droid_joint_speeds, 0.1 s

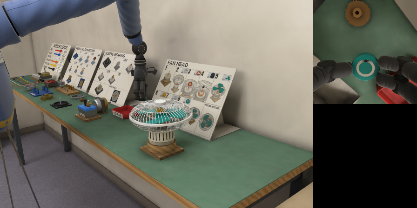R joints 109 0 -121 87 -60 21 -63, 777 154 57, 0 0 -100, -50 -87 0, 37, tips 0 -30 159, 15 29 160, -15 29 160. Torso joints 625. Base. Camera 278 -1352 490, 34 90 -28, 93 -37 -4

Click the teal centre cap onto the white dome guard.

[0.12, 0.09, 0.06, 0.11, -0.06, 0.06, 0.00, 0.85, 0.000, 0.000, 0.000, 0.000, 0.000, 0.000, 0.000, 0.000, 0.000, 0.002, 0.000, 0.000, 0.00]
